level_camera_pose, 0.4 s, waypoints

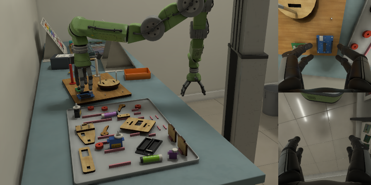R 343 713 1809, 0 100 0, -100 0 -6, 126, tips 18 -74 147, 18 74 147, -18 74 147, -18 -74 147. L -260 418 1200, -2 100 -1, 40 0 -92, 65, tips 19 41 146, 18 -40 146, -18 -40 146, -18 41 146. Base. Camera 1314, -1 36 93, 100 3 0
R586678702500600500400500494126t500500500i500500500m500500500r500500500 L435604550498600499540500408065t500500500i500500500m500500500r500500500 B500500500

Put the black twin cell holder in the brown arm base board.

L435597550499600498539499408067i500499500m500499500r500501500
